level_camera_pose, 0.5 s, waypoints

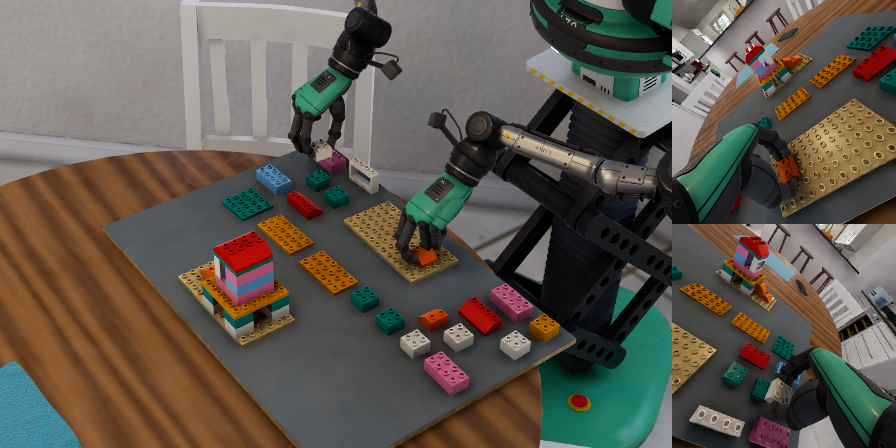R -19 1075 1588, 0 100 0, -85 0 -53, 27, tips 15 26 124, 23 68 125, 6 68 126, -10 43 56, -22 42 51. L 149 1122 1365, -1 100 -1, 82 1 58, 32, tips 15 -24 124, 23 -70 125, 6 -70 124, -10 -43 56, -22 -42 51. Base. Camera 1162, 1 62 79, 100 -1 0
R495769647500600500415500447027t500500500i500500500m500500500r500500500l500500500 L537781591499600499582501558032t500500500i500500500m500500500r500500500l500500500 B500500500

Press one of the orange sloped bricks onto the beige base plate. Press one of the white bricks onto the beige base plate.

R495769647500600500415500447012t500509498i500495499m500496499r500499500l500500501 L533772587500600499582501557040t500504500i500497500m500496501r500501504l501502505
